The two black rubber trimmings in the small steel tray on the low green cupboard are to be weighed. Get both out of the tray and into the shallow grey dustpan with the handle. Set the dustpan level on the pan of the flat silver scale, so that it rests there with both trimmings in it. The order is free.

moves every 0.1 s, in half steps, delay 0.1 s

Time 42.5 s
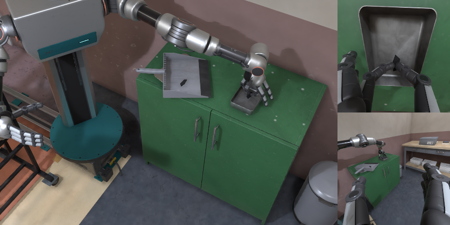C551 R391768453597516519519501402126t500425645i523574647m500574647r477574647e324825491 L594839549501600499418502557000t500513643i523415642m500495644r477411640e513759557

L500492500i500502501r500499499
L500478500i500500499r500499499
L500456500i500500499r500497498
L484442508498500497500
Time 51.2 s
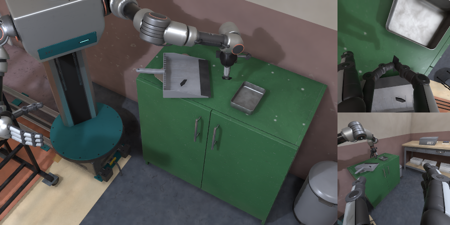C551 R391768453597516519519501402126t500425645i523574647m500574647r477574647e324825491 L564823566512599496472499404000t500511644i523409638m500494645r477409638e485736540

L439490542494522476500
L433492543496524476500
L426496548501526480500e461450506
L420500554505528485500
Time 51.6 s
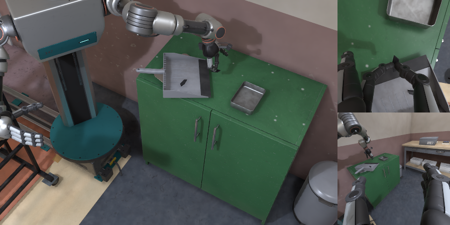C551 R391768453597516519519501402126t500425645i523574647m500574647r477574647e324825491 L550822576529595489455503411000t500511644i523409638m500494645r477409638e475725540

L417506556508530495500
L420514554511530502500
L428524547513528506500
L440532539512522507500
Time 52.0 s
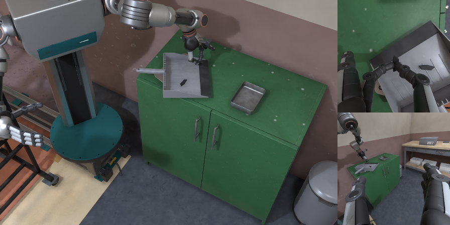C551 R391768453597516519519501402126t500425645i523574647m500574647r477574647e324825491 L534824587529595489438510422000t500511644i523409638m500494645r477409638e472721541

L465538523506512506500
L488538510502504503500
L499522503
hold
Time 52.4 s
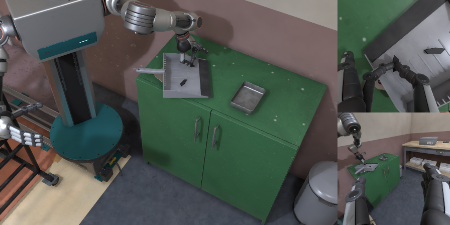C551 R391768453597516519519501402126t500425645i523574647m500574647r477574647e324825491 L527832591526596491432511428000t500511644i523409638m500494645r477409638e476727539

hold
L500496500
L500494500t500499499i500499499m500502499r500498499
Lt500504500i500494495m500494500r500495496
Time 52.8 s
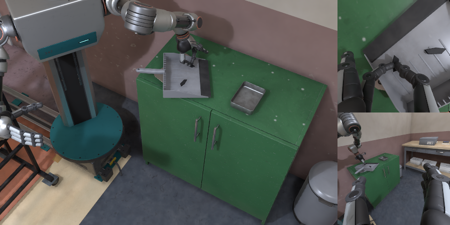C551 R391768453597516519519501402126t500425645i523574647m500574647r477574647e324825491 L527831591526596491432511428000t500511644i523409638m500494645r477408638e476726540

Lt500509501i500490492m500488502
Lt500510501m500487502r500489491
Li500493494
Lr500492493
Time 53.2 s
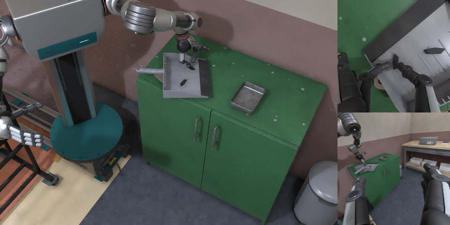C551 R391768453597516519519501402126t500425645i523574647m500574647r477574647e324825491 L527831591526596491432511428019t500519645i523399631m500482647r477401632e475726540

L502490499t500504500m500496500
L503462498t500508500m500492500e481468508
L516446485497498499500t500513500m500487500
L549456459492494495500t500514500m500486500
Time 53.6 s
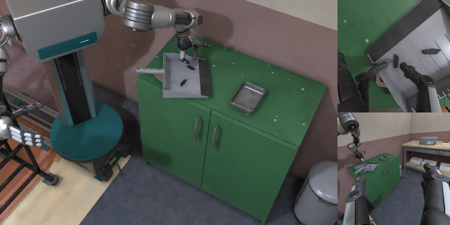C551 R391768453597516519519501402126t500425645i523574647m500574647r477574647e324825491 L528825590526596491432511427031t500525645i523397629m500476647r477398629e474723540

L579474435490490495500
L591488424488488496500
L593498423487488494500e522514500
L593506423486490493500e530518502
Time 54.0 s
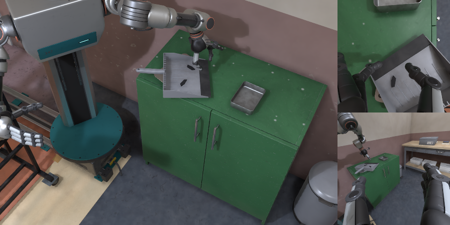C551 R391768453597516519519501402126t500425645i523574647m500574647r477574647e324825491 L548820574530594484439506421054t500536645i523397629m500465647r477397629e473722540

L591514424487490494500e535530499
L589526428490490495500e539540498
L577536436490492495500
L557536451492496495500
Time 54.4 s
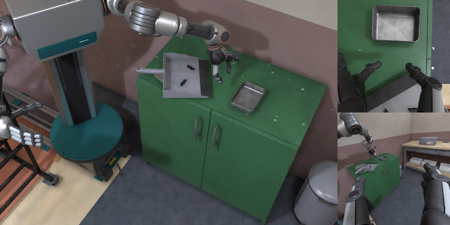C551 R391768453597516519519501402126t500425645i523574647m500574647r477574647e324825491 L567825558534592479445501416054t500537645i523397629m500465647r477397629e482731540

L534526471495498496500
L514512489
hold
L500500500
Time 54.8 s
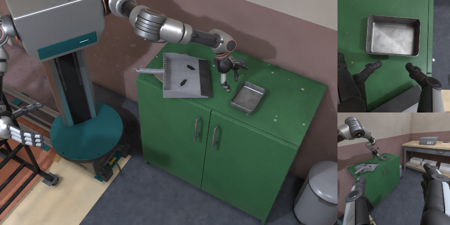C551 R391768453597516519519501402126t500425645i523574647m500574647r477574647e324825491 L572828554535591477446500416054t500537645i523397629m500465647r477397629e484735540

hold
L501510502
L503534505
L508548502500498500500
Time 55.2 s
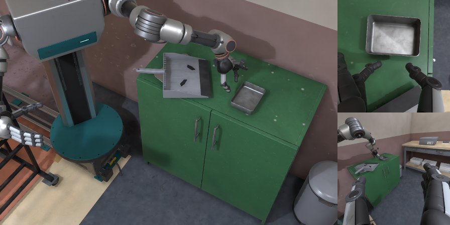C551 R391768453597516519519501402126t500425645i523574647m500574647r477574647e324825491 L572832554536591477446500416054t500537645i523397629m500465647r477397629e486737540

L521540491
L531522482
L540508477499500498500e522520508
L550502470e523520509
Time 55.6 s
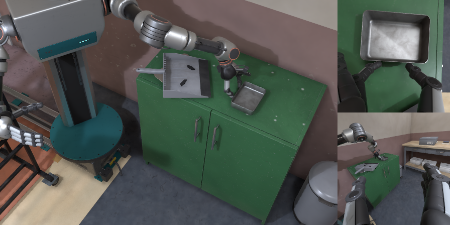C551 R391768453597516519519501402126t500425645i523574647m500574647r477574647e324825491 L579838551536591477446500416054t500537645i523397629m500465647r477397629e490743541

L558500465498498497500e524528508
L566500462e529532512
L568500461498498497500
L565498460498498494500
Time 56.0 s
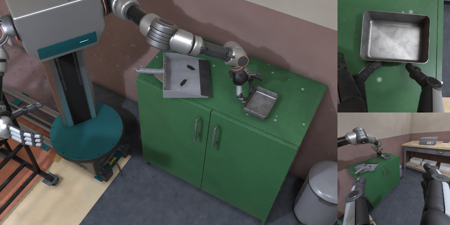C551 R391768453597516519519501402126t500425645i523574647m500574647r477574647e324825491 L593838542537590477447500415054t500537645i523397629m500465647r477397629e497750544

L565498460498498494500
L563500461497498495500
L555500467
L541498476
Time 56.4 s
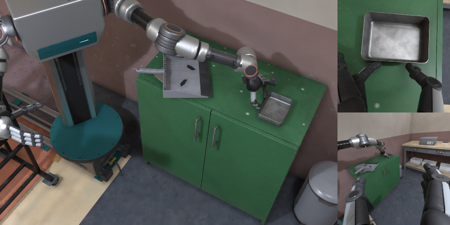C551 R391768453597516519519501402126t500425645i523574647m500574647r477574647e324825491 L605838535539589477449500414054t500537645i523397629m500464647r477397629e502758547

L521498489
hold
hold
hold
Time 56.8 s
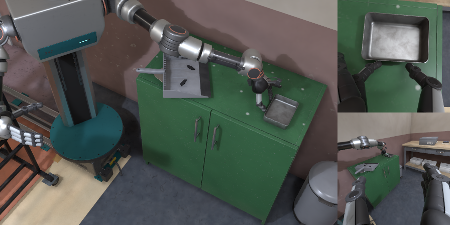C551 R391768453597516519519501402126t500425645i523574647m500574647r477574647e324825491 L609837533540588476449500414054t500537645i523397629m500464647r477397629e506762550

L482484512t500505500m500496500
L462462522t500510500m500490500e468442476
L450430525t500515500m500485500e462424475
L447408529502498503500t500518500m500483500e455418479
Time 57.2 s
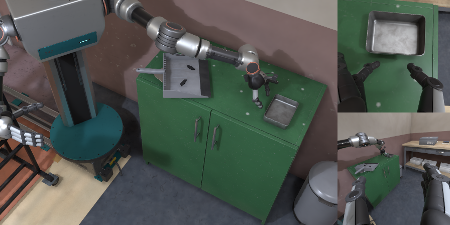C551 R391768453597516519519501402126t500425645i523574647m500574647r477574647e324825491 L602829537541588476448500414071t500545645i523397629m500456647r477397629e500751546

L452400529503498505500t500517500m500482500e458420487
L459404524504500507500t500520500m500482500e462430493
L469422518t500518500m500482499
L477444512t500516499m500487499
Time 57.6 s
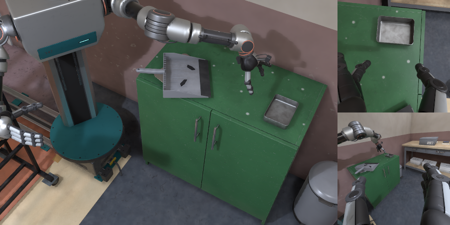C551 R391768453597516519519501402126t500425645i523574647m500574647r477574647e324825491 L594810542539589477449500414110t500564645i523397629m500436647r477397629e493738544

L487470506502500503500
Lt500505500m500498500
hold
hold
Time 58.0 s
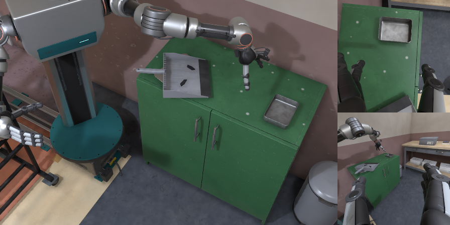C551 R391768453597516519519501402126t500425645i523574647m500574647r477574647e324825491 L591805543537590478449500414126t500576645i523397629m500426646r477397629e490734543

hold
hold
hold
hold
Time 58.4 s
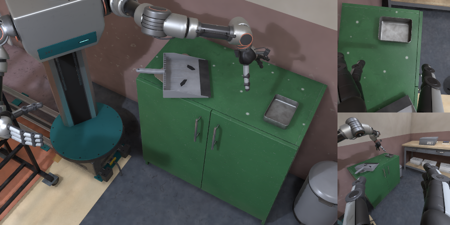C551 R391768453597516519519501402126t500425645i523574647m500574647r477574647e324825491 L591805543537590478449500414126t500576645i523397629m500426646r477397629e490734543

hold
hold
hold
hold
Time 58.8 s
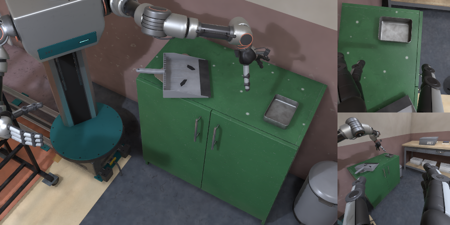C551 R391768453597516519519501402126t500425645i523574647m500574647r477574647e324825491 L591805543537590478449500414126t500576645i523397629m500426646r477397629e490734543

done
